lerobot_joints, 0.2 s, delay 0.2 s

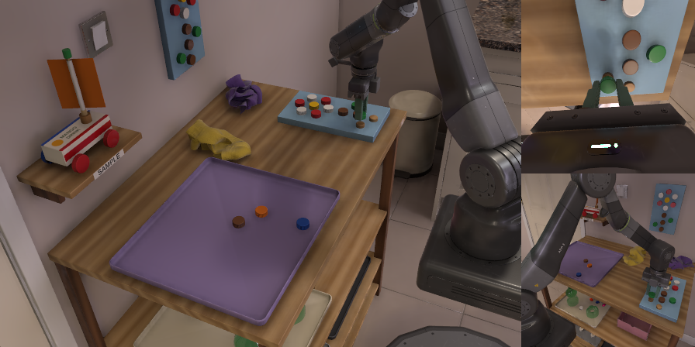R joints 34 46 82 0 52 -35, 459 -350 908, -1 1 -100, 1 -100 -1, 29. Torso joints 482. Base. Camera 60 966 1750, 39 -69 -61, -89 -45 -6
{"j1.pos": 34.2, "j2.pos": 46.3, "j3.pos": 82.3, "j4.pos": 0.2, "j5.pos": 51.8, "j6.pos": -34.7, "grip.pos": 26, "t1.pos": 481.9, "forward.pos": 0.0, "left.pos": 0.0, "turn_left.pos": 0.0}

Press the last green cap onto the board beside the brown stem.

{"j1.pos": 34.1, "j2.pos": 47.2, "j3.pos": 82.5, "j4.pos": 0.2, "j5.pos": 50.8, "j6.pos": -34.6, "grip.pos": 0, "t1.pos": 481.9, "forward.pos": -0.1, "left.pos": 0.0, "turn_left.pos": 0.0}
